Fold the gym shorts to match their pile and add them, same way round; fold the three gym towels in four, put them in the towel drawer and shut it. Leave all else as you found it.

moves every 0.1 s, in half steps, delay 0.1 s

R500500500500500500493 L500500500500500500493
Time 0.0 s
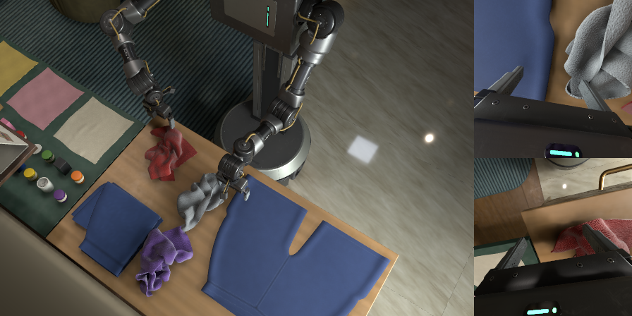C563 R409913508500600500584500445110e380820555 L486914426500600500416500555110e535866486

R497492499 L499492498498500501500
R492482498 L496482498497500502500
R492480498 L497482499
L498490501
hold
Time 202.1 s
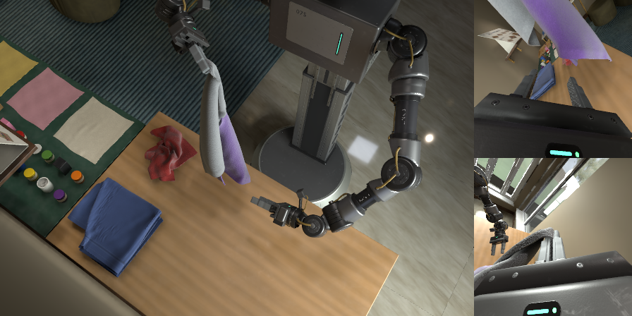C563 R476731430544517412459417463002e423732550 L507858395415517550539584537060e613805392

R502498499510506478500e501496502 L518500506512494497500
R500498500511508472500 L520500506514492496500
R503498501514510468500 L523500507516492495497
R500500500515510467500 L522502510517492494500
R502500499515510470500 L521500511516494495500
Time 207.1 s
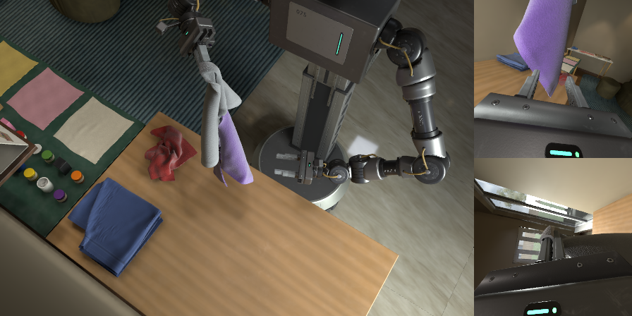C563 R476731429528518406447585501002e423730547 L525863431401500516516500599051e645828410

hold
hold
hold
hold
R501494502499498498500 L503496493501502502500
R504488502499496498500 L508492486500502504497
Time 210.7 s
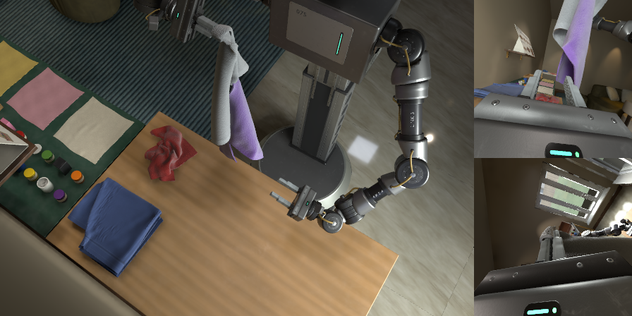C563 R488706436583509445466586462002e424731535 L522846401417466544547500588045e628828406

hold
hold
hold
hold
hold
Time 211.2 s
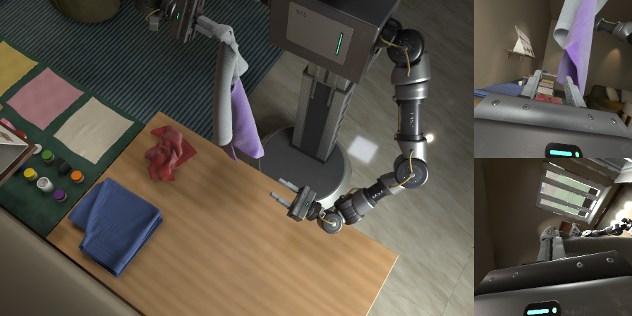C563 R488706436583508445467586462002e424731535 L522846401417466544547500588045e628828406

R501498502
hold
hold
hold
hold
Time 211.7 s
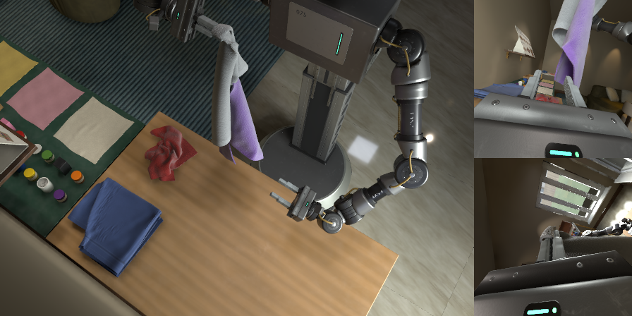C563 R488706436583508445467586462002e424731535 L522846401417466544547500588045e628828406

hold
hold
hold
hold
hold
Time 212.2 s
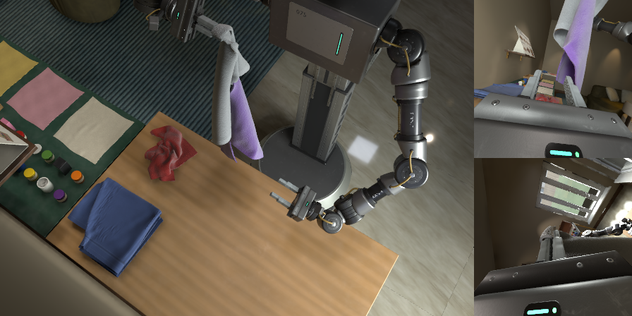C563 R488706436583508445467586462002e424731535 L522846401417466544547500588045e628828406

hold
hold
hold
hold
hold
hold
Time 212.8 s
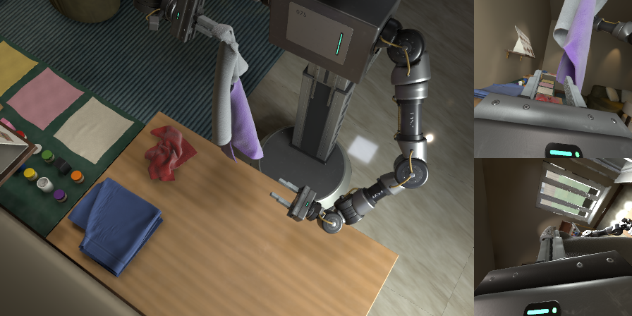C563 R488706436583508445467586462002e424731535 L522846401417466544547500588045e628828406

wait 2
L500498500
hold
Re502506496 Le500500493
Re504510495 L501498502e505506490
Re508514493 Le512510488
R503496501e508514493 Le514512489
Re509516492 Le513514487
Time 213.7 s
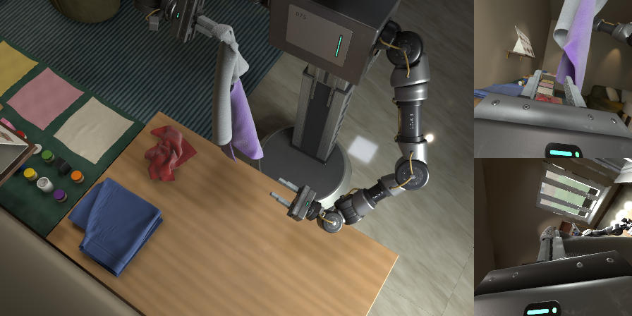C563 R488706436583508445467586463002e425734535 L522846401417466544547500588045e630830404

Re511518491 L500498500e513516487
Re513520490 Le515520486
Re513520490 Le515520486
R500498500e514520489 Le515520486
Re514520489 Le513520487
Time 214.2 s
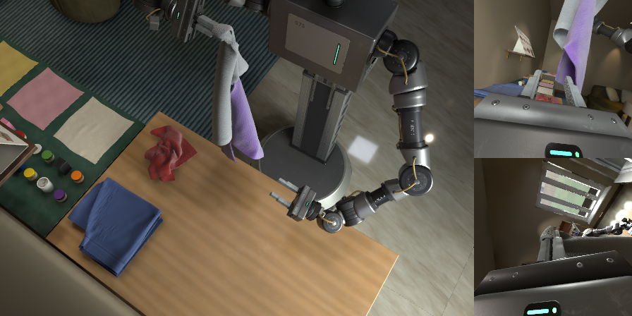C563 R488705436583509445467586463002e429739532 L522846401417466544547500588045e634835400

Re514520489 Le513522490
Re514520489 Le513522490
Re517520490 Le510522489
R500500500e517518490 Le510520489
Re515516491 L500500500e509518492
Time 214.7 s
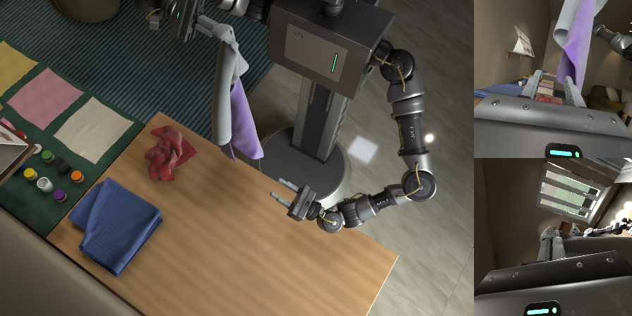C563 R488705436583509445467586463002e433744530 L522846401417466544547500588045e637840397

Re512514493 Le506516494
R501500502e510510494 L500502500e504514495
Re507508496 Le503510498
hold
L501500502
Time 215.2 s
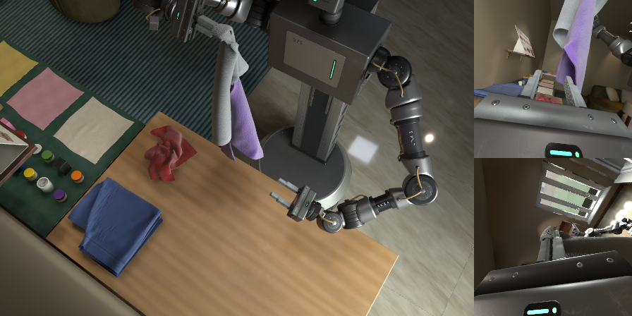C563 R488705436583508445467586463002e435746529 L522846401417466544547500588045e639843396

hold
hold
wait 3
L498502501496498505500
L497504502492496510500
L494506506490494515500
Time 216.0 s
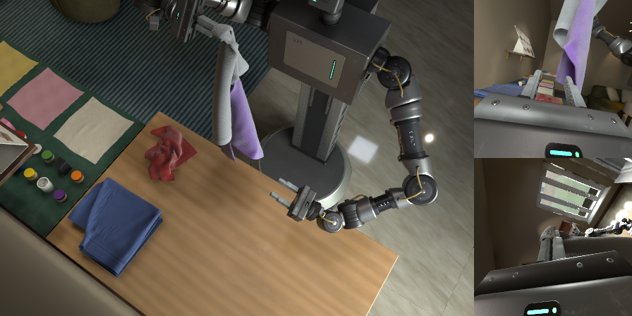C563 R488705436583508445467586462002e435746529 L522846402418465544546502589045e638844397

L494508509487492522497
L490510511485490525500
L490508511483488526500
L489508513483486526500
L489508513483486527500
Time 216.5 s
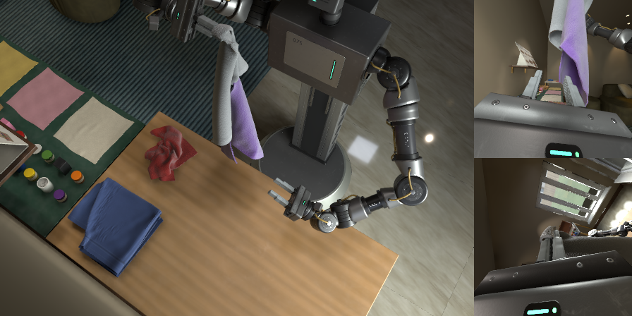C563 R488706436583508445467586463002e435746529 L519848404423452542534525591042e632852401

L489508513482488528500
L489504516482488528500
L487504517483488529500
L487502517484488528500
L488502519483488526500
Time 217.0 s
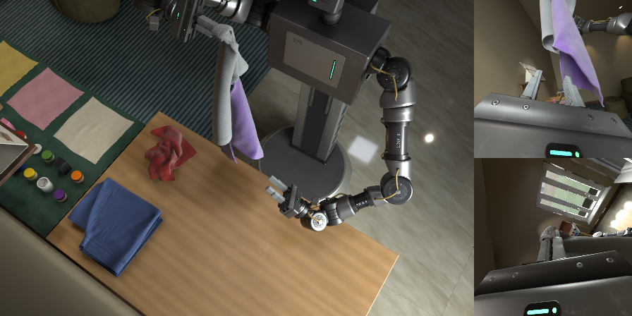C563 R488706436583508445467586463002e435746529 L516850408432440542515545588042e622861406

L488500519482486528500
L488500519484486528500
L487498517486486527500
L487496517489482528500
L485496518491480527500
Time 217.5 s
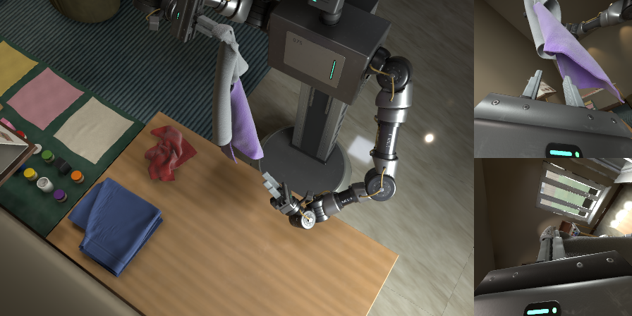C563 R488706436583508445467586463002e435746529 L513849412441432543494557582042e611868413

L485494521493478527500
L485492521495478526500
L486494523495478526500
L485492521495478526500
L484492524495478526500
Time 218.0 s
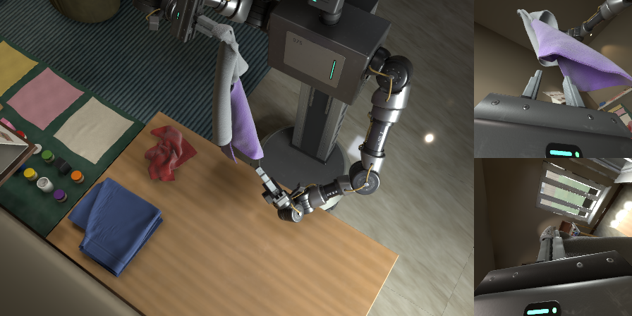C563 R488706436583508445467586462002e435746529 L510848417451421537464557574042e600875424

L482490525495480526500
L484490524495480526500
L486490523496482524500
L490492518496486516500
L493492511497490511500
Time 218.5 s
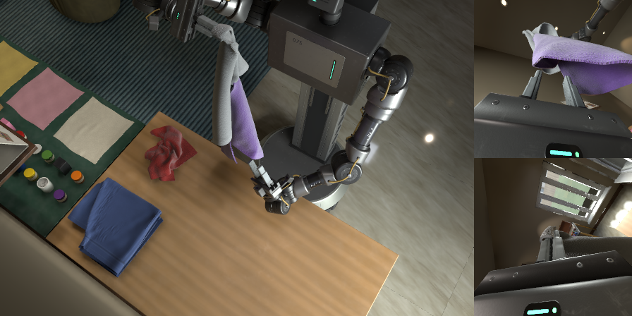C563 R488706436583508445467586462002e435746529 L506846423464413533440549563042e587878435

L497496507498496508500
L499498503499498503500
L500500500500500500500
hold
hold
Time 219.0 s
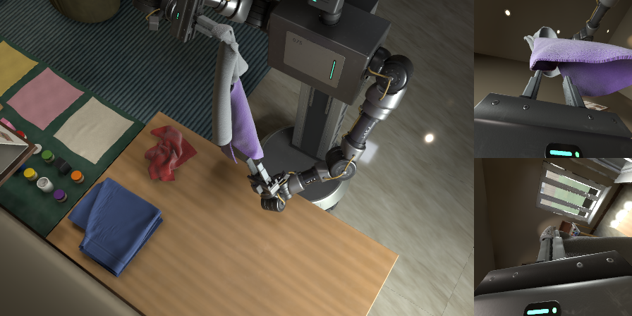C563 R488706436583508445467586462002e435746529 L505845424466412533436547561042e585878437

hold
L496494505498498501500
L491490508497496502503
L485484514498494504500
L482482516498494504506
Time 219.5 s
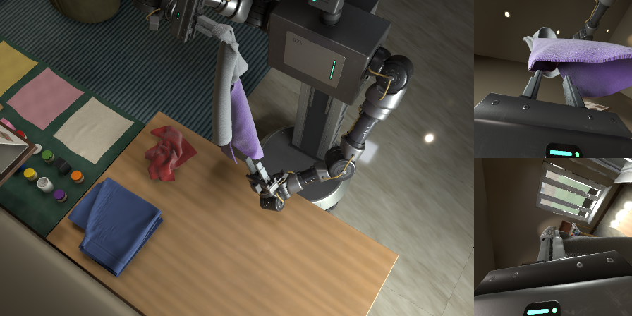C563 R488706436583508445467586463002e435746529 L503843426467412533434547558042e584877437

L478478518496492505500
L477474521494490506500
L477470521494490506500
L479470520494490506503e474484488
L479470520494488506500e477482486
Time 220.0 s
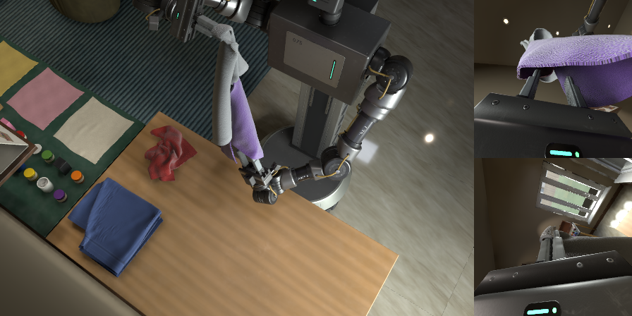C563 R488706436583508445467586462002e435746529 L497836432468412534426546549051e579873435

L481468519494488506500e485482483
L483466518494490506500e490482480
R503500501 L484466517494490506500e492482479
L486468516496490505500
L488470514496490505503
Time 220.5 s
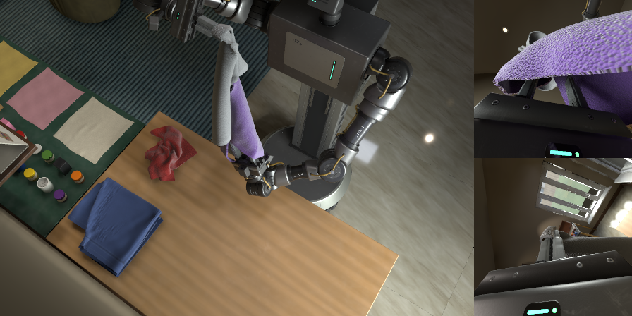C563 R488706436583508445467586462002e435746529 L492827436469412535419544540051e576869430

L490476511496492505500
L492482507
L496492505498498501500
hold
hold
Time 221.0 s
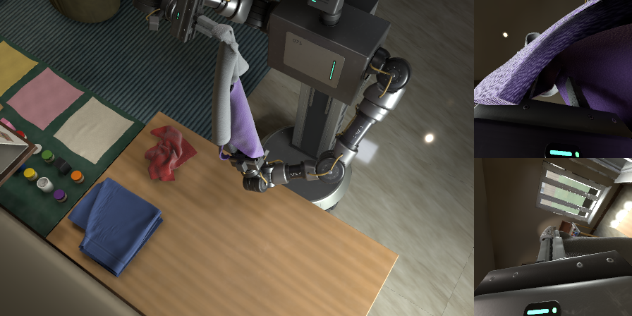C563 R488706436583508445467586462002e435746529 L491824437470412536417543537054e574866428

hold
hold
hold
hold
hold
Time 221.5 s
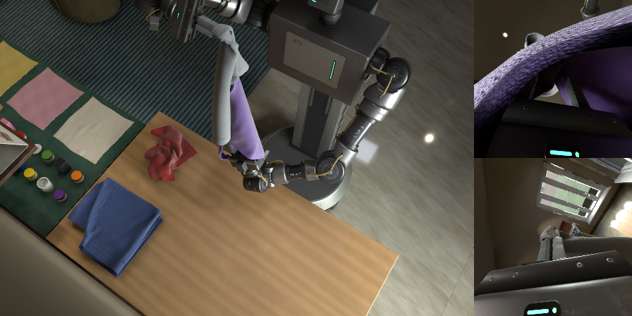C563 R488706436583508445467586462002e435746529 L491824437470412536417543537054e574866428

hold
hold
hold
hold
hold
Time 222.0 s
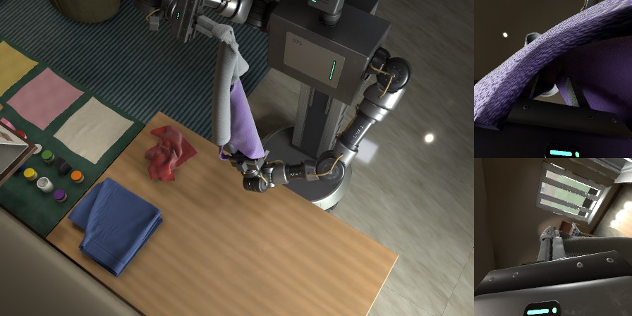C563 R488706436583508445467586462002e435746529 L491824437470412536417543537054e574866428

hold
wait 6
L498496504
L492494507
L488490512
L485488514
